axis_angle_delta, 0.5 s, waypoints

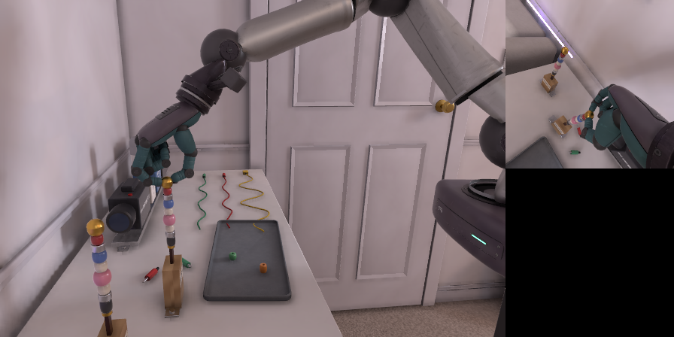R 650 43 215, -1 0 -100, 88 47 -1, 5, tips 17 32 106, 18 61 108, 7 44 64, -10 41 57, -22 41 52. Base. Camera 507 572 401, 1 -96 -28, -100 -1 0

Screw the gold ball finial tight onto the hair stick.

position: -0.2 0.0 0.0; rotation: 0.00 -0.01 -1.00 48.4; gripper: 0.0; thumb: 0.1 0.6 -0.3; index: 0.1 -0.8 -0.4; middle: 0.0 0.1 -0.1; ring: -0.1 0.3 -0.2; little: 0.0 0.0 -0.1
base: 0.0 0.0 0.0
